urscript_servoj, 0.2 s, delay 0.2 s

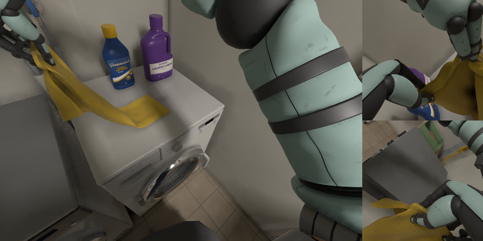R joints 131 26 -76 62 147 -89 -8, 503 123 1151, 23 -14 -96, -12 98 -17, 0, tips 13 30 105, 15 44 106, 5 38 53. L joints 105 69 -62 78 152 -76 -13, 590 154 1153, 11 -28 -96, -34 89 -30, 0, tips 13 -30 105, 14 -44 106, 5 -38 53. Torso joints 177. Base. Head -20 38. Camera 184 -28 1290, 60 -27 -76, -34 -94 7
servoj([2.2867, 0.4622, -1.3227, 1.0803, 2.5705, -1.5480, -0.1412]) # right
rq_move(255) # right
set_thumb([0.013, 0.030, 0.105]) # right
set_index([0.015, 0.044, 0.106]) # right
set_middle([0.005, 0.038, 0.053]) # right
servoj([1.8305, 1.2075, -1.0905, 1.3691, 2.6484, -1.3275, -0.2243]) # left
rq_move(255) # left
set_thumb([0.013, -0.030, 0.105]) # left
set_index([0.014, -0.044, 0.106]) # left
set_middle([0.005, -0.038, 0.053]) # left
set_torso([0.177])
set_base([0.000, 0.000, 0.0000])
set_head([-0.3521, 0.6586])

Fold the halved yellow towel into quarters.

servoj([2.2848, 0.4616, -1.3146, 1.0810, 2.5658, -1.5545, -0.1341]) # right
set_thumb([0.014, 0.047, 0.100]) # right
set_index([0.016, 0.027, 0.099]) # right
servoj([1.8314, 1.2088, -1.0904, 1.3709, 2.6479, -1.3258, -0.2239]) # left
set_thumb([0.014, -0.045, 0.100]) # left
set_index([0.017, -0.030, 0.100]) # left
set_base([0.000, 0.000, -0.0002])
